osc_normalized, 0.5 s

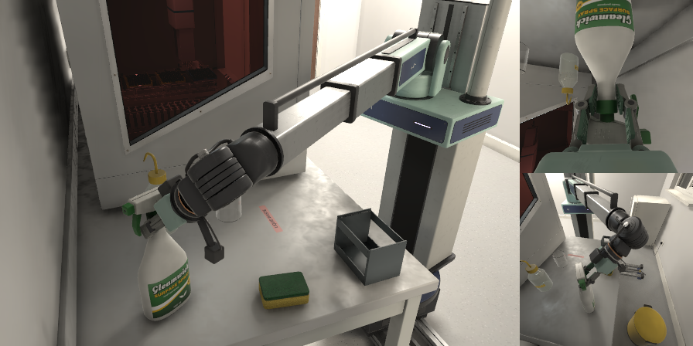R 985 164 200, 19 -71 -68, 97 26 0, 31. Camera 1197 771 646, -51 -71 -48, -81 59 0

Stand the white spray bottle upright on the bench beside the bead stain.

[-0.052, -0.005, 0.152, 0.000, 0.000, 0.000, 0.98]
